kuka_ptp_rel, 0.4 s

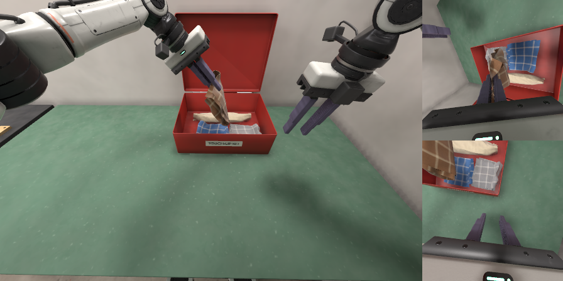R joints 111 55 -92 108 103 -91 -126, 457 -233 1012, 14 10 -98, 0 -99 -11, 40. L joints 105 12 -98 46 132 -72 27, 632 -15 1044, 10 -60 -79, 10 80 -59, 7. Torso joints 310. Base. Head 0 46. Camera 151 0 1280, 70 0 -72, 0 -100 0

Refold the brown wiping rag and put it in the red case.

R: PTP_REL {A1 -0.10, A2 0.01, A3 -0.05, A4 0.05, A5 -0.09, A6 0.11, A7 0.02}
L: PTP_REL {A1 -2.24, A2 -5.55, A3 -0.94, A4 -4.64, A5 1.45, A6 3.00, A7 -0.87}
L: GRIP(4.7)
SET_torso({t1 0.9})
